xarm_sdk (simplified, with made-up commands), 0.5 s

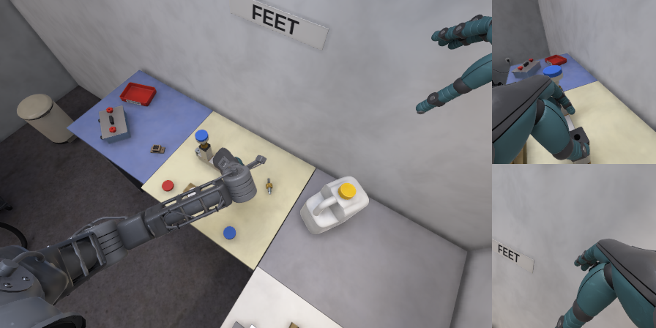R 618 -43 1416, 21 49 -84, 91 22 36, 96, tips 15 -12 123, 21 106 124, 4 106 125, -13 107 122. L 524 284 950, 47 2 -88, -12 -99 -8, 33, tips 15 -13 125, 15 -80 125, 6 -43 74, -10 -40 66. Camera 214 35 1675, 39 25 -89, 55 -84 0
right.set_servo_cartesian([618.1, -42.8, 1415.6, 156.9, -23.4, 113.4])
right.set_gripper_position(850)
right.move_thumb(14.9, -12.0, 123.1)
right.move_index(21.1, 105.6, 124.2)
right.move_middle(3.9, 106.3, 125.3)
right.move_ring(-12.6, 106.7, 121.6)
left.set_servo_cartesian([524.2, 283.6, 950.2, -174.7, -27.7, -9.2])
left.set_gripper_position(294)
left.move_thumb(14.9, -13.5, 124.6)
left.move_index(15.0, -80.1, 125.4)
left.move_middle(6.4, -43.1, 73.8)
left.move_ring(-9.8, -40.3, 66.2)

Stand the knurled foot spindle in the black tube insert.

right.set_servo_cartesian([618.1, -42.8, 1415.4, 156.9, -23.4, 113.4])
left.set_servo_cartesian([525.6, 266.9, 943.4, -162.7, -19.3, -31.3])
left.set_gripper_position(298)
left.move_thumb(15.0, -13.1, 124.6)
left.move_index(15.0, -80.4, 125.4)
left.move_middle(6.4, -43.6, 73.5)
left.move_ring(-9.8, -40.0, 65.8)
